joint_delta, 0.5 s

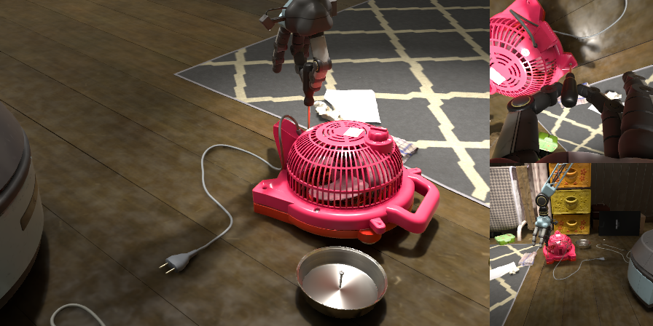R joints -12 79 15 66 -33 35 -62, 842 268 219, 10 -4 -99, -24 97 -6, 19, tips 0 -25 175, 30 100 175, 0 17 177, -30 94 176. Torso joints 133. Camera 544 -824 707, 12 84 -53, 99 -14 1

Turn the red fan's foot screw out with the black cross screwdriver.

R529508545505440509308485t500514495i500500500m500478490
